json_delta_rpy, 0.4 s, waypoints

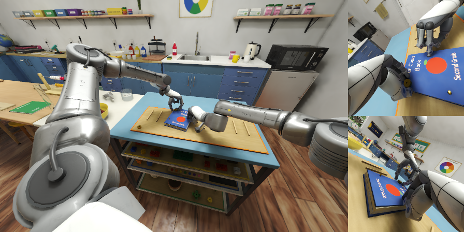R 632 347 41, 23 50 -83, 35 76 55, 0, tips 22 48 87, 18 54 135, 6 47 81, -11 36 72. L 656 470 50, -1 0 -100, -82 58 1, 29, tips 15 -28 134, 25 -74 136, 7 -74 135, -11 -44 70. Base. Camera 121 56 489, 63 50 -59, 62 -78 0

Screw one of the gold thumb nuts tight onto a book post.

{"right": {"position": {"x": 0.1, "y": 0.8, "z": -9.7}, "rotation": {"roll": -0.6, "pitch": 0.1, "yaw": 0.7}, "thumb": {"thumb_x": 0.4, "thumb_y": 1.0, "thumb_z": 0.5}, "index": {"index_x": 0.7, "index_y": -2.1, "index_z": -0.9}, "middle": {"middle_x": 0.0, "middle_y": 0.0, "middle_z": 0.1}, "ring": {"ring_x": 0.0, "ring_y": -0.1, "ring_z": 0.0}}, "left": {"position": {"x": -0.2, "y": -0.5, "z": -0.5}, "rotation": {"roll": -0.2, "pitch": -0.5, "yaw": 24.5}, "thumb": {"thumb_x": -0.5, "thumb_y": 0.7, "thumb_z": 0.1}, "index": {"index_x": 0.0, "index_y": -0.1, "index_z": 0.0}, "middle": {"middle_x": 0.0, "middle_y": -0.1, "middle_z": 0.1}, "ring": {"ring_x": 0.0, "ring_y": 0.0, "ring_z": 0.2}}}
